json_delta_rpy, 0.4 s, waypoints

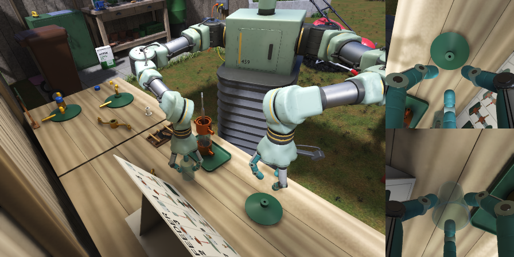R 535 -109 62, 0 0 -100, -89 46 0, 44, tips 0 -28 146, 27 16 146, -26 15 146. L 553 181 158, -1 1 -100, 82 58 -1, 39, tips 0 27 147, 23 -13 146, -24 -14 146. Base. Camera 1000 211 663, -68 -41 -61, -47 88 -7

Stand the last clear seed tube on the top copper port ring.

{"right": {"position": {"x": -13.0, "y": 0.5, "z": 155.6}, "grip": 0.21, "thumb": {"thumb_x": 0.0, "thumb_y": 12.6, "thumb_z": -4.2}, "index": {"index_x": -15.4, "index_y": -9.4, "index_z": -6.4}, "middle": {"middle_x": 16.0, "middle_y": -10.2, "middle_z": -6.3}}, "left": {"position": {"x": -0.1, "y": 0.1, "z": 0.0}, "rotation": {"roll": 0.1, "pitch": 0.0, "yaw": 0.0}, "thumb": {"thumb_x": 0.0, "thumb_y": -0.4, "thumb_z": -0.4}, "index": {"index_x": 0.3, "index_y": -0.3, "index_z": 0.1}, "middle": {"middle_x": -0.3, "middle_y": -0.3, "middle_z": 0.1}}, "base": {"forward": -0.1, "left": -0.1, "turn_left": 0.0}}
